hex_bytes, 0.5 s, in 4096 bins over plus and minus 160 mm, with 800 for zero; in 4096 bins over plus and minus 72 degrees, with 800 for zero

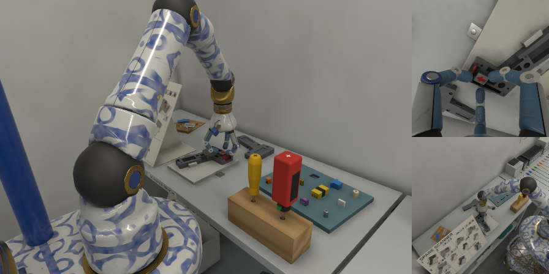R 38 460 875, -1 100 0, -66 -1 75, 32, tips 0 -24 132, 21 12 132, -21 12 132. Base. Camera 1303, -2 42 91, 100 5 0

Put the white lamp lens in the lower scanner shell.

7E86F16C37FE7FD88EC6A800800800800800800800800800800800800
